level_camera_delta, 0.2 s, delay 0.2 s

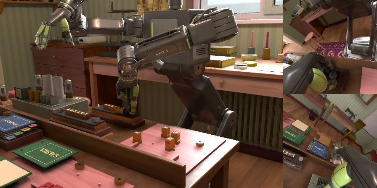R -314 86 1075, 0 100 0, -74 0 -67, 96, tips 15 -12 123, 21 106 124, 4 106 125, -13 107 122, -28 104 102. L -41 313 997, 0 100 0, 10 0 -99, 27, tips 15 -26 124, 23 -68 125, 6 -68 125, -10 -41 64, -22 -39 57. Base. Camera 375, -1 25 97, 100 3 0

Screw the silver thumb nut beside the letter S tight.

R500500500500500500500 L501500500500413501499t500500500i500500500m500499500r500500501l500500502 B500500500
